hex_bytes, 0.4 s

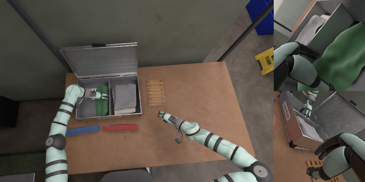R 154 929 171, -26 94 22, -71 -34 61, 28, tips 13 19 104, 18 60 105, 3 59 105. L -241 1007 315, 10 99 6, -99 10 -9, 81, tips 13 11 103, 18 -87 105, 3 -89 105. Base. Camera 1891, 0 94 35, 100 0 0

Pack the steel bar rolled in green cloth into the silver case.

800800800800800800A6480080080080080080080080080080881188B800800800010800800800800800800800800800800800800
